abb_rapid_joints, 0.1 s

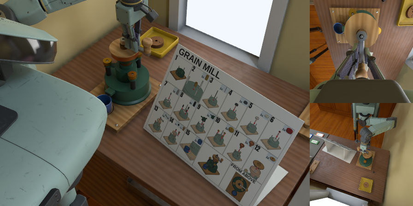R joints -60 115 70 101 62 102 53, 670 24 240, 0 0 -100, 98 -20 0, 13. Torso joints 612. Base. Camera -173 -460 1004, 61 30 -73, 44 -90 -1
MoveAbsJ [-60.3,114.6,70.4,101.1,61.5,102.4,53.3], vmax, fine, tool0;
g_MoveTo 13.5;
Set_torso [611.7];
Set_base [0.0,0.0,0.0];

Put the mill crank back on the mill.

MoveAbsJ [-60.5,114.3,70.6,101.6,61.8,102.1,53.3], vmax, fine, tool0;
g_MoveTo 7.5;
Set_base [0.2,0.1,0.0];
